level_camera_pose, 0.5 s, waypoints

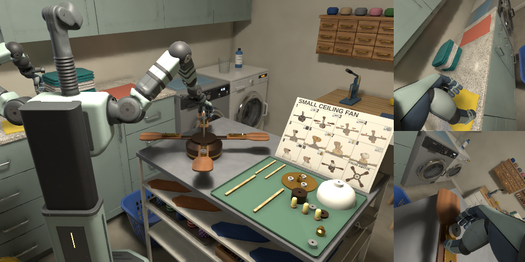R 32 593 1466, 0 100 0, 60 0 80, 44, tips 13 11 104, 18 67 105, 3 67 105, -10 68 102. L -798 429 1440, 0 100 0, 15 0 -99, 48, tips 13 -9 104, 17 -70 106, 4 -70 105, -10 -71 103. Base. Camera 712, -1 42 91, 100 1 0
R508648616500600500560500580044t500500500i500500500m500500500r500500500 L301607610500600500515500401048t500500500i500500500m500500500r500500500 B500500500

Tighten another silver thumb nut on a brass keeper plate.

R508648617501600500459501591044t500501500 Li501500499m500499501
